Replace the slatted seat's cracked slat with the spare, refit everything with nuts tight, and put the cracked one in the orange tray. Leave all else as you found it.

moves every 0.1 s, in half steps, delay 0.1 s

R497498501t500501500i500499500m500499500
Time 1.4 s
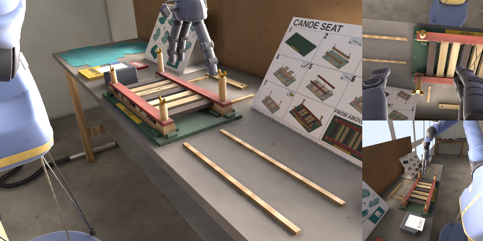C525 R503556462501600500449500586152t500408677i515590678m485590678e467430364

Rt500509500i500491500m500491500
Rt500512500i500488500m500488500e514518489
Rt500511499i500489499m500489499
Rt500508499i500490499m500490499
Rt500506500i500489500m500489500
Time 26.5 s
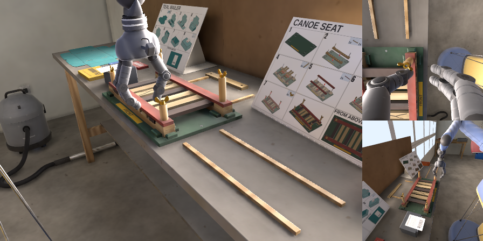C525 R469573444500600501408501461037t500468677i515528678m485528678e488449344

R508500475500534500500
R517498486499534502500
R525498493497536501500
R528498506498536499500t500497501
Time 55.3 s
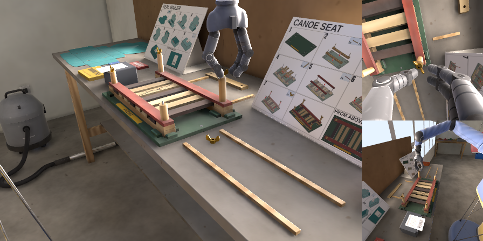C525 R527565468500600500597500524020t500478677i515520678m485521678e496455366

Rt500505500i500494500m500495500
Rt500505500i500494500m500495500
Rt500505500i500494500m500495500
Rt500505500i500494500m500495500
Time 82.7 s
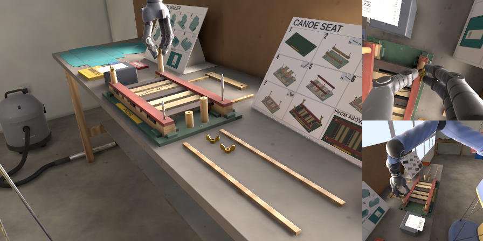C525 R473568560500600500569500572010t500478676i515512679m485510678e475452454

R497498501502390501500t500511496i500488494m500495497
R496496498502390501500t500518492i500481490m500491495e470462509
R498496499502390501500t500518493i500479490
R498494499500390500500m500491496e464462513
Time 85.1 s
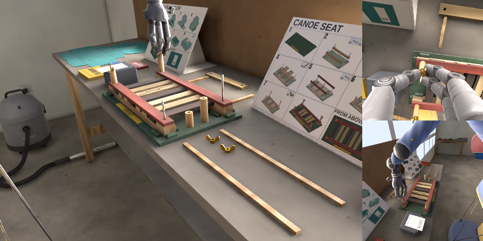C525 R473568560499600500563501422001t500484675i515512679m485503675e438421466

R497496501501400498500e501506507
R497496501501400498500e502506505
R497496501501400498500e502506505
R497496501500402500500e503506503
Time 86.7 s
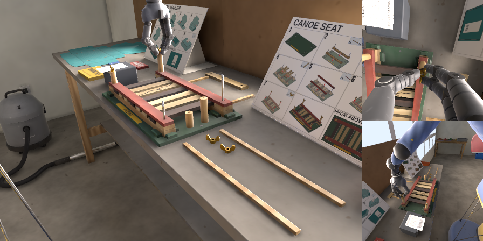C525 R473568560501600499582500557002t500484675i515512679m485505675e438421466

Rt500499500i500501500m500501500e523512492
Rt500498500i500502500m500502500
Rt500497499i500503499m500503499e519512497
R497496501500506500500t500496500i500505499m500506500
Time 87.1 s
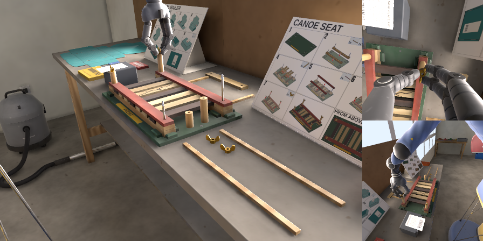C525 R473568560500600500582500557006t500481675i515514679m485506676e440421465

R497498501500544500500t500486501i500516499m500522501
R497498501500584500500t500485501i500517499m500523502
R498500499500606500500t500490501i500512500
R498498499498608499500t500497501
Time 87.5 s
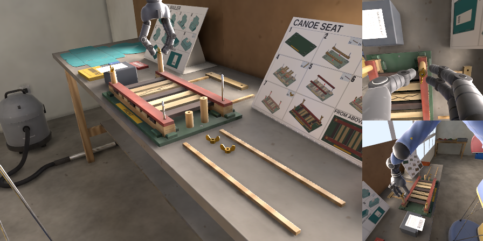C525 R473567560500600500598500520038t500467676i515529678m485527677e448425462

R496498498498602499500m500503501
R496496500500594500500e534528493
R497498501501592498500
R497498503499600497500
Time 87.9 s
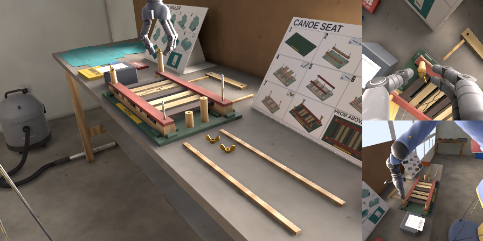C525 R473567560500600500587500450043t500466677i515532678m485532678e456430459

R497500501498606499500
R497498501500610500500
R498498499500610500500e538542492
R496498500498610499500
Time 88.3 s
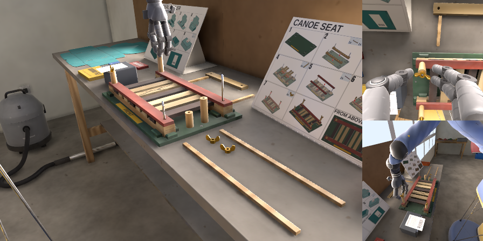C525 R473567560500600501528501404043t500466677i515532678m485532678e465439456

R496498500498610499500
R497498501498610499500
R497498501500608500500
R497498501500606500500e526542500
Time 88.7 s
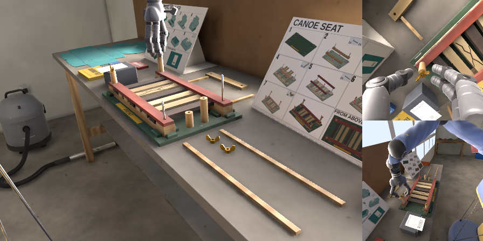C525 R473567560500600500459500409043t500466677i515532678m485532678e470445455

R497500501498606499500
R495498502498606499500
R496500500498604499500
R498498499498604499500e518540503
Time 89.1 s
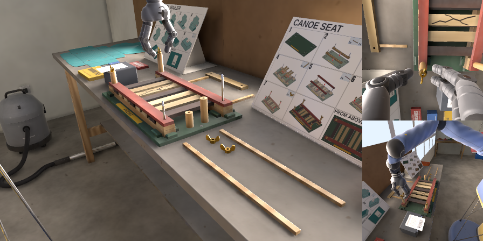C525 R473567560500600500404500471043t500466677i515532678m485532678e477456453

R498498499498606499500
R497498501499602497500
R497498503500604500500e514536504
R497498503500604500500
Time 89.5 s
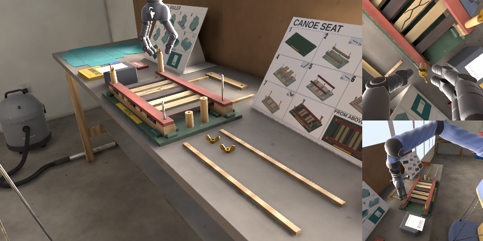C525 R473567560500600500411500545043t500466677i515532678m485532678e480463453

R497498501500604500500
R496498500498602499500
R498498499498600499500e507528505
R497498501500598500500e502512505
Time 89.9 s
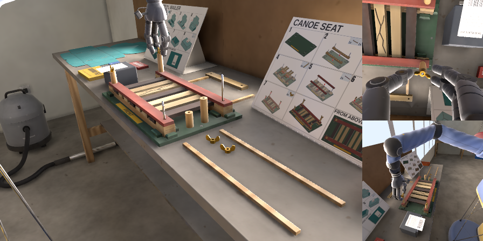C525 R473567560500600500465500594043t500466677i515532678m485532678e483469453

R496498500500594500500e501508503
R496498500500574500500e498500504
R498498499500540500500
hold
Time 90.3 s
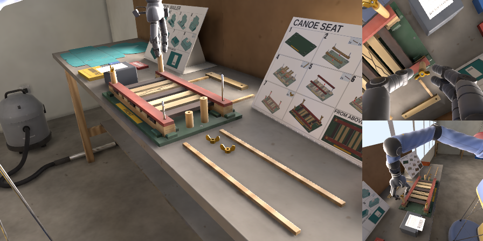C525 R473568560500600500524500597043t500466677i515532678m485532678e483469453

hold
hold
hold
R496498500
R496500500
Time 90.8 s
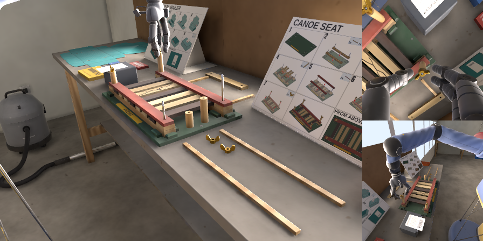C525 R473567560500600500525500597043t500466677i515532678m485532678e483469453

hold
hold
hold
R497498501498540499500t500505500i500494500m500495500
R497498501498580499500e504522506
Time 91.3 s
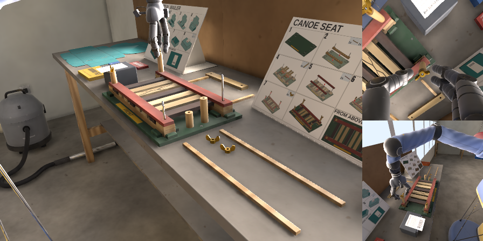C525 R473568560500600500527500596042t500467677i515532678m485532678e483470453

R497498501501600498500t500506500i500494500m500494500e505520504
R497496501501600498500t500505500i500494500m500494500e501508503
R496498500500576500500t500505500i500494500m500494500
R496498500500536500500t500505500i500494500m500494500
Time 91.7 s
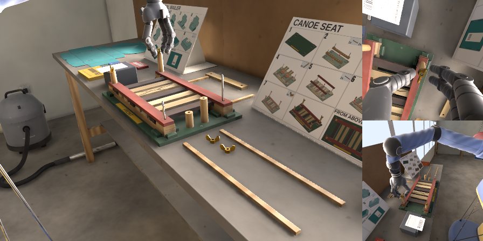C525 R473568560500600500582500557027t500474677i515524678m485524678e484472453

Rt500505500i500494500m500494500
Rt500505500i500494500m500494500
Rt500505500i500494500m500494500
Rt500505500i500494500m500494500
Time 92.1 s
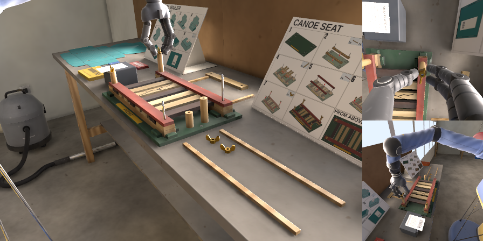C525 R473568560500600500587500549016t500479677i515518679m485518678e484472453

Rt500501500i500494500m500494500
Ri500494500m500494500
Rt500502499i500498499m500499499
Rt500511496i500493496m500495497
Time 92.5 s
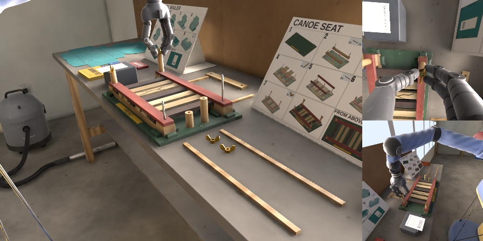C525 R473568560500600500587500550009t500481677i515513679m485512679e484472453

Rt500518493i500488494m500490495
Rt500521491i500484493m500487495
R497498501500476500500e489476504
R499498502500436500500i500484493
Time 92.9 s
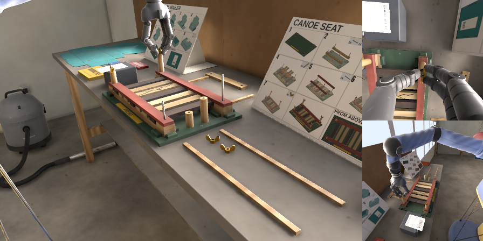C525 R473568560500600500586500551003t500484676i515512678m485509677e483470453

R499496502500408500500e485466504
R497498501500398500500
R497498501500396500500e486470503
R497498501502394501500
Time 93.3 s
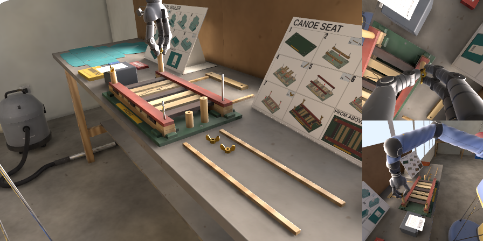C525 R473568560500600500538500593003t500484676i515512678m485508677e480463454

R497498501502394501500e486472503
R497498501500394500500
R497498501500394500500e479466508
R497498501500396500500
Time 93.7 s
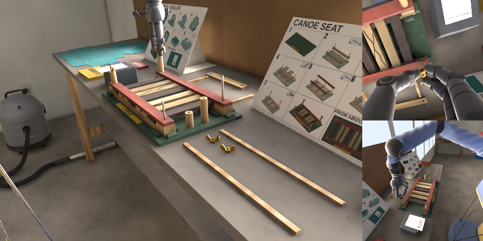C525 R473568560500600500473500596003t500484676i515512678m485508677e478458454

R497498501502396501500
R497498501502394501500e476466505
R498498499500394500500
R497498501500392500500
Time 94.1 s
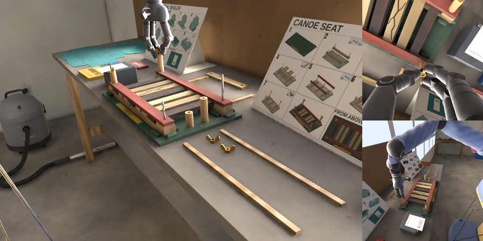C525 R473568560500600500409500542003t500484676i515512678m485508677e472447455

R497498501499392502500e471466511
R498498499500388500500
R498498499500390500500i500483492m500491496
R498498499500390500500e463464515
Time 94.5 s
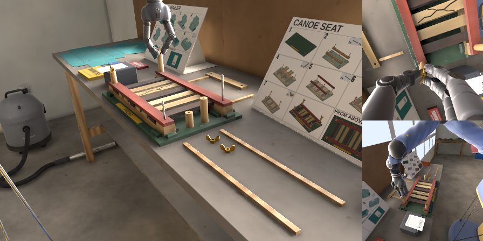C525 R473568560500600500406500466003t500484676i515512678m485508677e465439456

R498498499500390500500
R496498498500390500500
R498498499500390500500e457470519
R498498499500390500500
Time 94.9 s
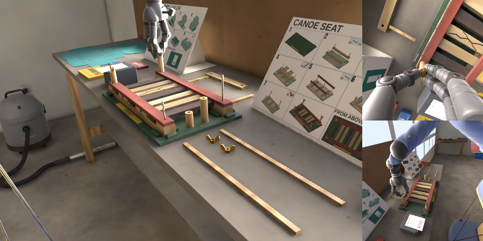C525 R473568560500600500458500409003t500484676i515512678m485508677e456431459

R498498499500390500500
R498498499500388500500e451472522
R498498499500390500500
R498498499502388501500
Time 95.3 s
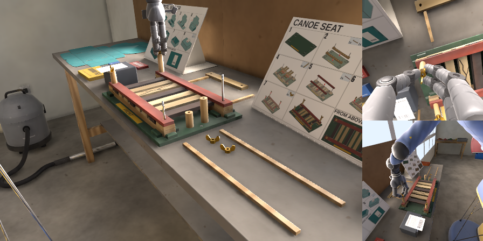C525 R473568560500600500526500403003t500484676i515512678m485508677e449426462

R498498499502390501500
R498498499500394500500
R498498499500398500500e475496518
R500498500500400500500e497504507
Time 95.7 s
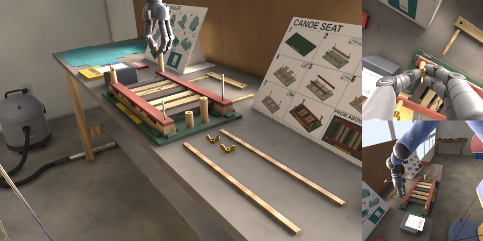C525 R473568560500600500591500459003t500484676i515512678m485508677e437420466

R501498498502400501500e506506501
R500496500502400501500e504506502
R498496499500400500500e506506502
R498498499501414498500e505506504
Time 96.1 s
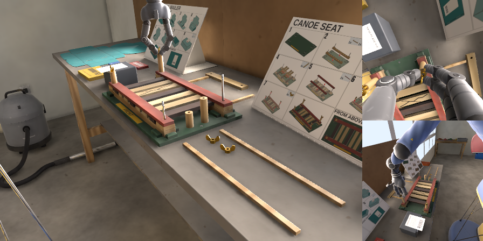C525 R473567560500600500595500530003t500484676i515512678m485508677e438421466

R500498500501452498500
R498496499500484500500i500482492m500492497
hold
R500498500
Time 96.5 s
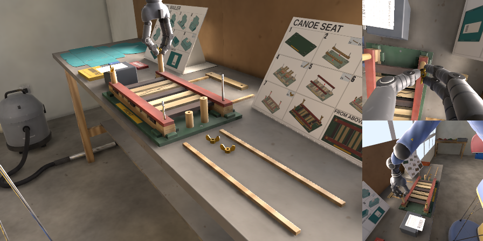C525 R473567560500600500582500557003t500485676i515512678m485508677e437420466

Rt500511495i500489495m500495498
Rt500502499i500498499m500499499e514510497
Rt500499500i500501500m500501500
Rt500498500i500503500m500503500e522514494
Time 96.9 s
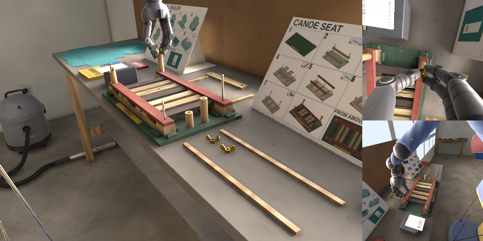C525 R473567560500600500582500557005t500483676i515513678m485509677e438421466

Rt500497500i500504500m500504500
R497498501t500494500i500508500m500509501
R497498501500516500500t500484500i500515500m500517501
R496498500501556498500t500485500i500515500m500518501
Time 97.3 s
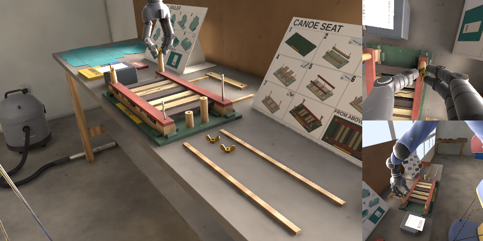C525 R473567560500600500584500554022t500475677i515521678m485518678e441422465

R497498501501592498500t500492500
R497498501500608500500t500498500m500507500
R497498501500608500500
R496498498498598499500
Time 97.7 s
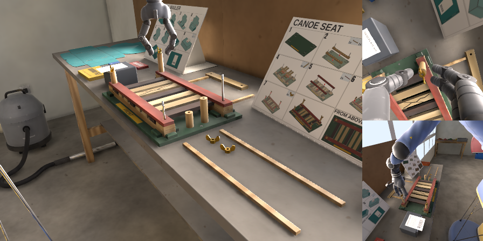C525 R473567560500600500600500495042t500466677i515531678m485531678e448425461

R496498498498592499500e533530495
R495498502500596500500
R497498503500604500500
R497498501498608499500
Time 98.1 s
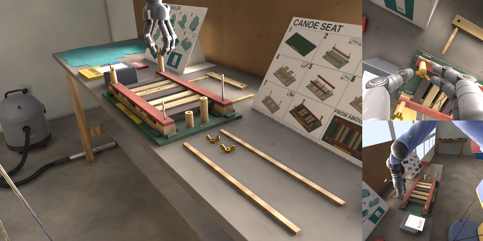C525 R473567560500600501573500431043t500466677i515532678m485532678e456431458

R497498501498608499500e536540498
R496498500498608499500
R496498500499610497500
R497498501499612497500
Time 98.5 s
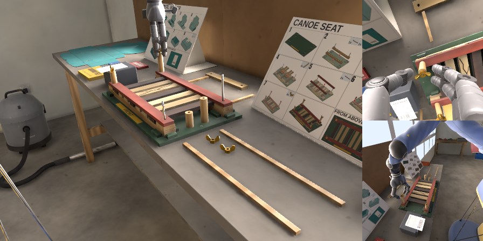C525 R473567560500600500502500400043t500466677i515532678m485532678e465439456

R497498501500610500500
R497500501500606500500e529544499
R497498501500606500500
R495498502498604499500
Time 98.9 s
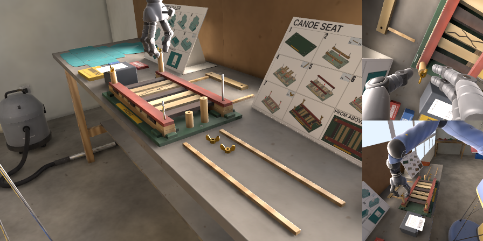C525 R473567560500600501424500435043t500466677i515532678m485532678e474450454

R496498500498606499500
R497498501498604499500e518540503
R497498501500604500500
R497498501500604500500
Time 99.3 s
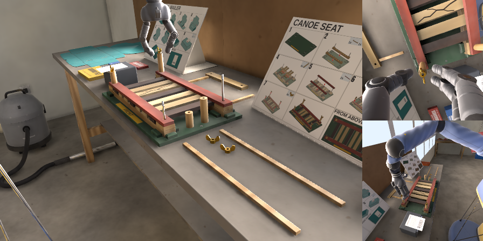C525 R473567560500600500400500495043t500466677i515532678m485532678e477456453

R497500501498606499500e513538506
R497498501498604499500
R495498502498606499500
R497498501500604500500e512534503
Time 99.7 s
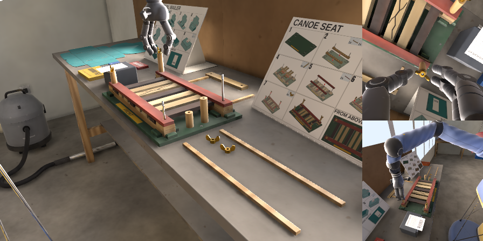C525 R473567560500600500431500572043t500466677i515532678m485532678e481465453

R497498501500602500500
R497496501501600498500
R497498501498596499500e502516505
R496500498498592499500e496498505
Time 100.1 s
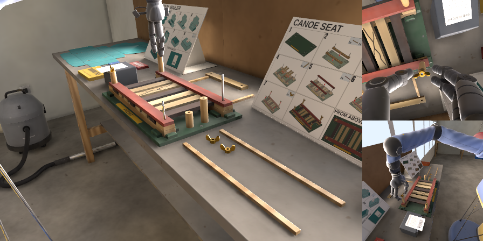C525 R473568560500600500496500600043t500466677i515532678m485532678e483470453

R497498501500566500500
R496498500500530500500e498500504
hold
hold
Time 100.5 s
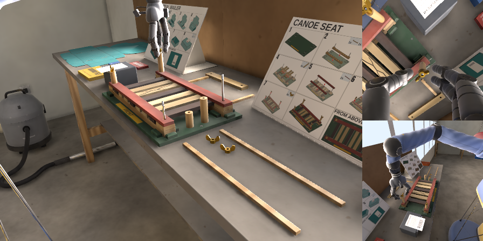C525 R473567560500600500526500597043t500466677i515532678m485532678e483468453

R497498501500538500500t500502500i500497500m500498500
R497498501500580500500t500505500i500494500m500495500
R498498499500600500500t500505500e505520504
R497498501499600497500t500505500i500494500m500495500e498506504
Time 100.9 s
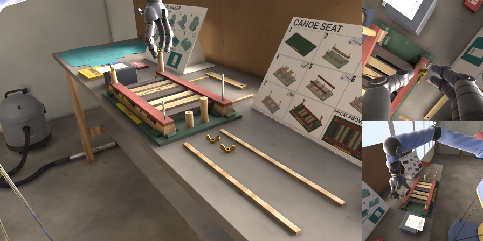C525 R473568560500600500565500576035t500470677i515527678m485528678e484472453

R496496500499576497500t500505500i500494500m500495500
R496498500500538500500t500505500i500494500m500495500e498502504
Rt500505500i500494500m500495500
Rt500505500i500494500m500495500
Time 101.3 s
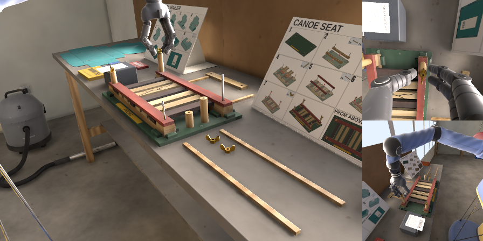C525 R473568560500600500587500549023t500476677i515520679m485523678e484471453

Rt500505500i500494500m500495500
Rt500505500i500494500m500495500
Rt500505500i500494500m500495500
Rt500501500i500494499m500495500
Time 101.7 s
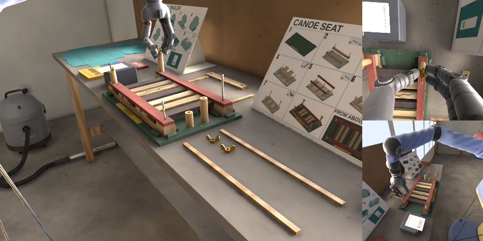C525 R473568560500600500587500549011t500481677i515513679m485517678e484471453

Rt500499500i500494500m500495500
Ri500499500m500495500
Rm500495500
Ri500500499m500495500
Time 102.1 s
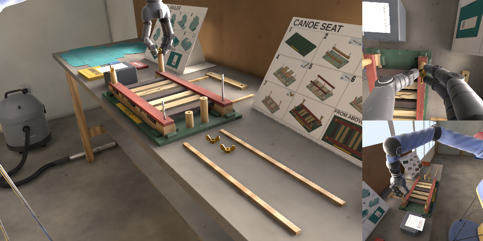C525 R473568560500600500587500549008t500480677i515511679m485511678e484471453

R496498500500474500500t500506498i500494498m500497499e492484503
R497498501500436500500t500511496i500490496m500495497
R497496501500408500500t500516493i500486494m500491495
R496498500500398500500i500486494m500493496e488472503
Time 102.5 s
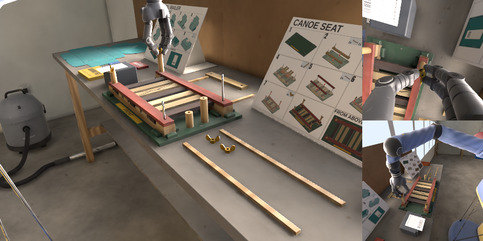C525 R473568560500600500562500579004t500482676i515510678m485508677e482467453

R497496501500396500500t500517493i500484493m500491496
R497496501500394500500t500518492i500482492m500490495
R497496501502394501500e484470502
R497496501502394501500
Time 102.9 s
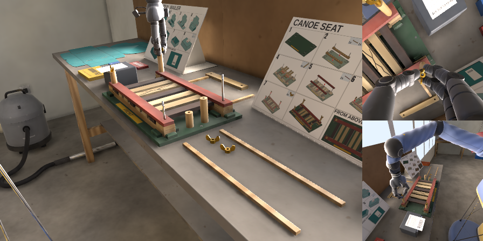C525 R473568560500600500491500600003t500483676i515510678m485508677e479459453

R498496499500394500500m500490496
R498498499500396500500e479468508
R497496501500396500500
R497496501500396500500
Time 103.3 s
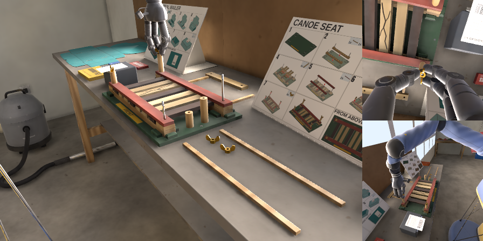C525 R473568560500600500426500567003t500483676i515510678m485508677e474452454

R497496501500394500500e475466509
R498496499502392501500
R498496499502390501500e468458508
R498496499500388500500
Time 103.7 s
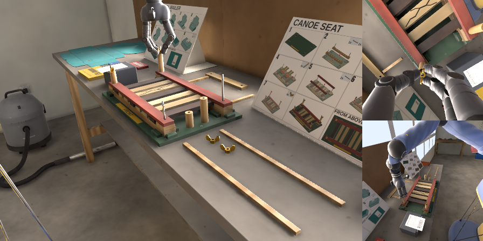C525 R473567560500600500400500495003t500483676i515510678m485508677e469443455

R497496501500390500500
R497496501500390500500
R498496499500390500500e461466516
R498496499500388500500
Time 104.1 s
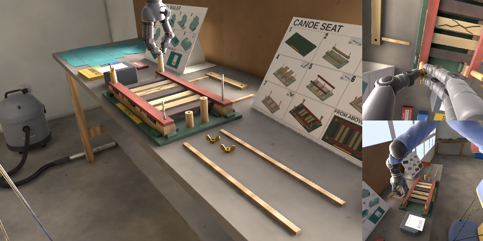C525 R473567560500600500434500425003t500483676i515510678m485508677e461435457

R498496499500390500500
R498498499500390500500e455468520
R497496501502390501500
R497496501502388501500
